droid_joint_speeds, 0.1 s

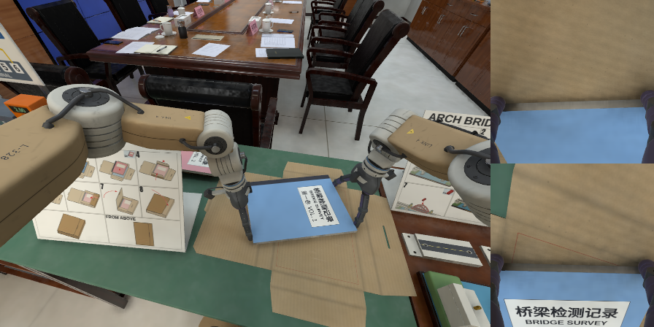R joints 88 -1 -140 29 -52 48 -63, 522 -209 15, -6 14 -99, -94 -33 1, 126, tips 0 -76 146, 0 74 147. L joints 87 12 -106 83 -61 -2 0, 420 85 15, 6 -19 -98, 94 33 -1, 126, tips 0 76 146, 0 -75 146. Torso joints 494. Base. Head 13 46. Camera 101 17 564, 68 15 -72, 22 -98 0

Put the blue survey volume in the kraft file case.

[0.01, -0.01, 0.04, 0.03, -0.03, -0.04, 0.00, 0.00, 0.000, 0.009, 0.000, 0.000, 0.000, 0.000, 0.00, -0.04, 0.00, -0.05, 0.00, 0.01, 0.00, 0.06, 0.000, 0.000, 0.000, 0.000, 0.000, 0.000, 0.000, 0.000, 0.000, 0.00, 0.00, 0.00]
